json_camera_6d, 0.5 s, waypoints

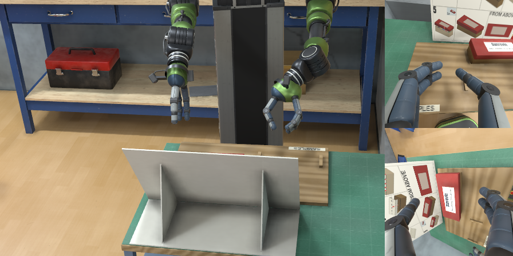R -38 -31 1829, 3 100 8, 17 -8 98, 115, tips 0 -66 145, 12 65 147, -12 65 147. L 259 -6 1865, -19 90 -38, -96 -9 27, 25, tips 0 22 145, 12 -20 147, -12 -21 147. Base. Camera 1074, -7 -86 -50
{"right": {"position": [-0.038, -0.031, 1.829], "rotation": [-0.985, 0.020, 0.171, 0.169, -0.084, 0.982], "gripper": 0.115, "thumb": [0.000, -0.066, 0.145], "index": [0.012, 0.065, 0.147], "middle": [-0.012, 0.065, 0.147]}, "left": {"position": [0.259, -0.006, 1.865], "rotation": [-0.208, -0.417, -0.885, -0.960, -0.087, 0.266], "gripper": 0.025, "thumb": [0.000, 0.022, 0.145], "index": [0.012, -0.020, 0.147], "middle": [-0.012, -0.021, 0.147]}, "base": [0.000, 0.000, 0.000]}

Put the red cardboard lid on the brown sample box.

{"done": true}
